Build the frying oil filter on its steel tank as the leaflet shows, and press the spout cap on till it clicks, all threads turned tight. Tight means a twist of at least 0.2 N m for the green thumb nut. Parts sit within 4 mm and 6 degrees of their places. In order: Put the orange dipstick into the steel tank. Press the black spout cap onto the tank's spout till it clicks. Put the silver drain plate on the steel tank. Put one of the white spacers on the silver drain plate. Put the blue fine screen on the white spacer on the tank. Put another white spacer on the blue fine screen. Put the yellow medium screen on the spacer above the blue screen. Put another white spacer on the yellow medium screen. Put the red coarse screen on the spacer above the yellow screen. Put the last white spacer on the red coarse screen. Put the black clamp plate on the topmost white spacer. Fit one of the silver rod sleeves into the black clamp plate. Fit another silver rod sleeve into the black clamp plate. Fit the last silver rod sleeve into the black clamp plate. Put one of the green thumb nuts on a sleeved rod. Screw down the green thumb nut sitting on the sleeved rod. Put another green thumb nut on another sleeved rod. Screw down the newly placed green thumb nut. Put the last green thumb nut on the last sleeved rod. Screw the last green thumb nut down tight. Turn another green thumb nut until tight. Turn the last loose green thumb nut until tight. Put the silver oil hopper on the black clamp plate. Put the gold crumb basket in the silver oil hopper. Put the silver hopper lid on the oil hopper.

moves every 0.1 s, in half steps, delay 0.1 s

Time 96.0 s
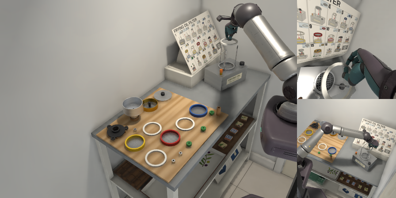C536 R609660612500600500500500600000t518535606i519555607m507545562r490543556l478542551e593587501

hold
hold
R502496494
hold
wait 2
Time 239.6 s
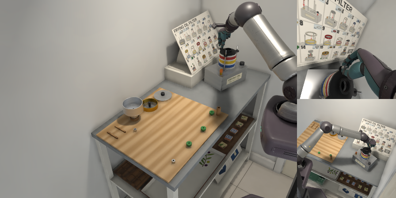C536 R600667611500600507492493599007t516533624i523555626m506555626r490542556l478542551e592585499

R502508498
hold
hold
hold
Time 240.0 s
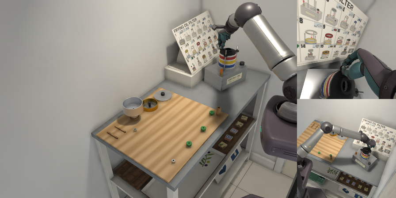C536 R600669612500600507492493599007t515534624i523555626m507555626r490542556l478542551e592586500

Rt501509498i499494498m500497499
Rt500503499i500498499m500499499
Rt500499500i500501500m500501500
Rt500497500i500503500m500503500
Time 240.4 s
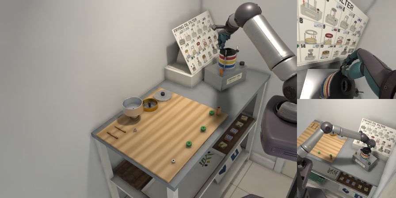C536 R600669611500600507492493599008t515533624i524556626m507556626r490542556l478542551e592586500

Rt500495500i500505500m500505500
Rt500491499i500513499m500513499r500500503l500498504
Rt500495500i500510500m500510500r500499504l500499503
Rt500499500i500505500m500505500r500498507l500498506
